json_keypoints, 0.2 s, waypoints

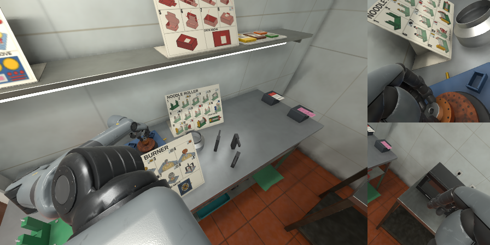R 510 -330 586, 0 0 -100, 100 0 0, 96, tips 17 -13 122, 29 106 123, 6 107 125, -18 107 121. L 228 666 117, -1 1 -100, -94 -35 1, 17, tips 15 -30 123, 25 -66 125, 6 -63 124, -14 -42 56. Base. Head 54 43. Camera 98 68 767, 43 60 -68, 81 -58 0
{"right": {"points": [509.9, -329.9, 706.1, 451.9, -330.0, 586.2, 567.9, -330.0, 586.1], "thumb": [16.8, -12.7, 121.9], "index": [29.1, 106.0, 123.5], "middle": [5.6, 107.0, 124.6], "ring": [-18.0, 106.8, 121.1]}, "left": {"points": [229.2, 665.3, 237.2, 210.1, 659.8, 117.3, 245.0, 672.9, 117.0], "thumb": [15.3, -30.5, 123.2], "index": [25.2, -65.6, 124.5], "middle": [5.6, -63.0, 123.9], "ring": [-13.5, -42.5, 56.4]}, "base": [0.0, 0.0, 0.000], "head": [0.951, 0.749]}

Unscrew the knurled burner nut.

{"right": {"points": [510.2, -329.5, 705.8, 452.2, -329.6, 585.8, 568.2, -329.5, 585.8]}, "left": {"points": [230.3, 662.8, 236.9, 218.2, 660.0, 117.0, 240.0, 669.0, 116.9], "thumb": [23.7, -72.2, 101.8], "index": [23.2, -42.5, 115.6], "middle": [5.6, -44.3, 114.5], "ring": [-13.4, -42.1, 56.5]}, "base": [-0.3, 0.1, 0.000]}
